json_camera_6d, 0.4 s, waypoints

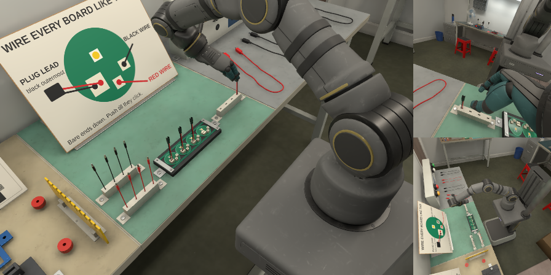R 64 -165 868, 39 34 85, 68 52 -52, 13, tips 13 21 105, 13 58 105, 5 36 62. Base. Camera 635, -4 -68 -73
{"arm": {"position": [0.064, -0.165, 0.868], "rotation": [0.623, -0.781, 0.027, 0.675, 0.520, -0.523], "gripper": 0.013, "thumb": [0.013, 0.021, 0.105], "index": [0.013, 0.058, 0.105], "middle": [0.005, 0.036, 0.062]}, "base": [0.000, 0.000, 0.000]}

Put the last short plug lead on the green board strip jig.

{"arm": {"position": [0.071, -0.162, 0.885], "rotation": [0.614, -0.789, 0.032, 0.684, 0.512, -0.520], "gripper": 0.014, "thumb": [0.013, 0.021, 0.105], "index": [0.013, 0.059, 0.105], "middle": [0.005, 0.036, 0.062]}, "base": [0.000, 0.000, -0.001]}
